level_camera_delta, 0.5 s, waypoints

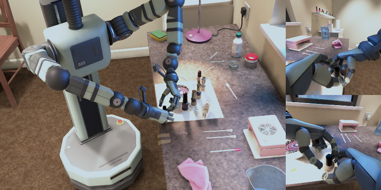R 25 929 974, 21 73 65, 90 12 -43, 42, tips 13 12 104, 20 66 105, 5 66 105, -8 34 55. L 28 892 984, -55 67 -50, -68 0 74, 32, tips 13 -17 104, 20 -62 105, 6 -61 105, -9 -34 55. Camera 955, -5 64 77, 100 8 0

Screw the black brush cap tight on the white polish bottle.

R499499501521506481499t500500500i500499500m501500500r500500501 L500500500500500500501t500501500i500500500m500500500r500500500
